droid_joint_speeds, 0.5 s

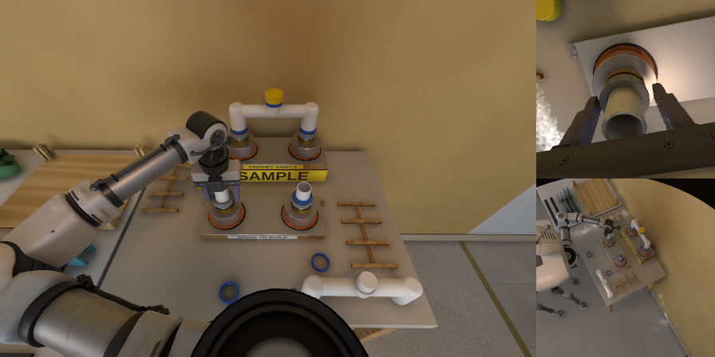R joints -86 89 86 122 -91 -94 135, 612 176 910, 0 0 -100, 16 -99 0, 67. Torso joints 630. Base. Camera 248 9 1419, 66 8 -75, 11 -99 0

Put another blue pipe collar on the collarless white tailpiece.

[-0.10, 0.09, -0.24, 0.12, -0.22, -0.14, -0.04, 0.40, 0.000, 0.000, 0.000, 0.000]
